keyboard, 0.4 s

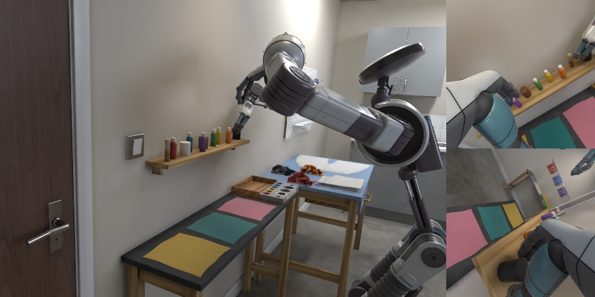R 94 254 1860, -42 91 6, -14 0 -99, 60, tips 21 18 153, 30 98 154, 6 98 154. L 148 70 1439, 0 100 0, 89 0 -46, 119, tips 21 14 152, 30 -130 154, 6 -130 154. Base. Camera 1437, 1 19 98, 100 -6 0

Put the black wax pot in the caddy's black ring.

R> w1 x7 thumb 0 6 0 index 0 -5 0 middle 0 -5 0
